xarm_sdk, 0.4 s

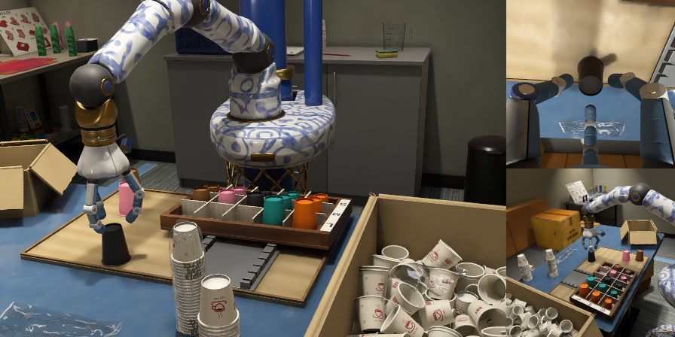R 639 -196 98, 0 0 -100, 63 78 0, 53, tips 0 -34 146, 30 17 146, -30 17 146. Base. Camera 1575 227 546, -93 -15 -34, -14 99 -4
arm.set_servo_cartesian([639.5, -196.4, 98.4, 179.9, 0.2, 141.0])
arm.set_gripper_position(319)
arm.move_thumb(0.0, -34.5, 146.4)
arm.move_index(30.1, 17.4, 146.5)
arm.move_middle(-30.3, 17.2, 146.4)
base.move(0.0, 0.0, 0.0)

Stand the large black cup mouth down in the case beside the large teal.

arm.set_servo_cartesian([639.1, -195.8, 78.0, 179.9, 0.2, 141.0])
arm.set_gripper_position(237)
arm.move_thumb(0.0, -26.3, 146.4)
arm.move_index(24.7, 14.7, 146.5)
arm.move_middle(-24.8, 14.5, 146.4)
base.move(0.0, -0.1, 0.0)
